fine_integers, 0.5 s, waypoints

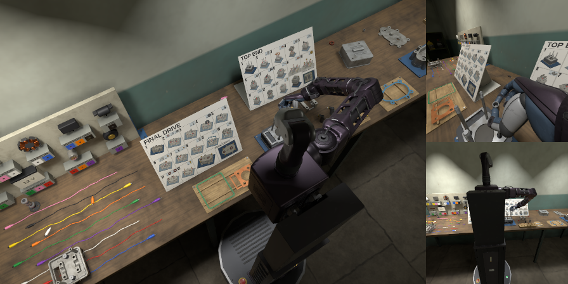R 379 -309 182, -33 63 -71, 88 48 2, 3, tips 14 27 90, 16 48 92, 5 37 56, -9 35 49, -18 34 45. Base. Camera -179 324 1407, 43 -20 -88, -51 -86 -5
37903,-30850,18176,-12270,-20884,-5341,278,1404,2682,9018,1565,4768,9192,539,3671,5600,-860,3550,4933,-1802,3440,4466,0,0,0

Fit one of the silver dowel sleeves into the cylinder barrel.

37909,-30879,14924,-12280,-20887,-5340,0,1604,3482,8718,1670,3970,8791,539,3771,5400,-860,3550,4833,-1807,3465,4392,-6,8,0
